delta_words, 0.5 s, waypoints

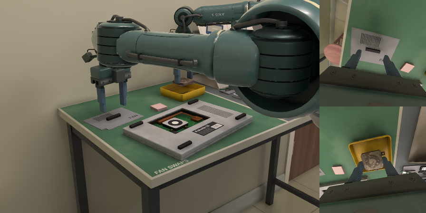R 77 362 1200, 0 100 0, 71 0 71, 54. L -144 378 993, 0 100 0, 71 0 71, 64. Base. Camera 425, -1 36 93, 100 2 0

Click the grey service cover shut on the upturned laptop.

R tipaway 0 close 5 L left 2 down 32 away 1 tipaway 0
